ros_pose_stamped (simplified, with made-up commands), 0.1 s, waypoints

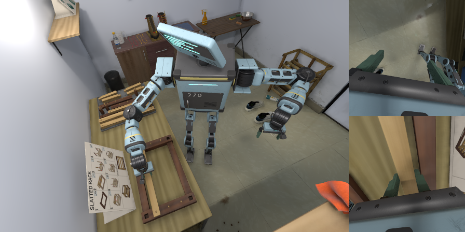R 573 -316 60, 0 0 -100, 47 -88 0, 38. L 259 435 135, 0 -1 -100, 0 -100 1, 110. Base. Camera 891 7 1084, -61 -17 -77, -15 98 -9
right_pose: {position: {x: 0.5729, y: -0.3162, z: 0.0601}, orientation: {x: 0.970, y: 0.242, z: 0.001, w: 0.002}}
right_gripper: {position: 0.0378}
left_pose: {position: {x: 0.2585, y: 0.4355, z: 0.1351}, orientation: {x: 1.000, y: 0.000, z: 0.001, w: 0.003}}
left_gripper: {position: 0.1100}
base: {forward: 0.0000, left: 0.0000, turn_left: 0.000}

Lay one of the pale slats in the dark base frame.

right_pose: {position: {x: 0.5725, y: -0.3153, z: 0.0551}, orientation: {x: 0.969, y: 0.248, z: -0.003, w: 0.004}}
right_gripper: {position: 0.0278}
left_pose: {position: {x: 0.2608, y: 0.4346, z: 0.1356}, orientation: {x: 1.000, y: 0.000, z: 0.000, w: 0.000}}
base: {forward: 0.0003, left: -0.0002, turn_left: 0.001}
